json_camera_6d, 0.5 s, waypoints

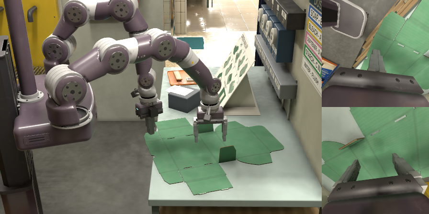R 186 116 1625, 6 88 46, -100 4 4, 94. L -40 92 1689, 5 90 44, 88 -25 40, 0. Base. Camera 909, -3 -90 -44
{"right": {"position": [0.186, 0.116, 1.625], "rotation": [-0.021, 0.466, -0.884, -0.998, 0.041, 0.045], "gripper": 0.094}, "left": {"position": [-0.040, 0.092, 1.689], "rotation": [-0.472, -0.362, 0.804, 0.880, -0.251, 0.404], "gripper": 0.000}, "base": [0.000, 0.000, 0.000]}

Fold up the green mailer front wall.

{"right": {"position": [0.180, 0.158, 1.650], "rotation": [0.252, 0.424, -0.870, -0.967, 0.148, -0.208], "gripper": 0.094}, "left": {"position": [-0.069, 0.129, 1.700], "rotation": [-0.256, -0.423, 0.869, 0.966, -0.134, 0.220], "gripper": 0.000}, "base": [0.000, 0.000, 0.000]}
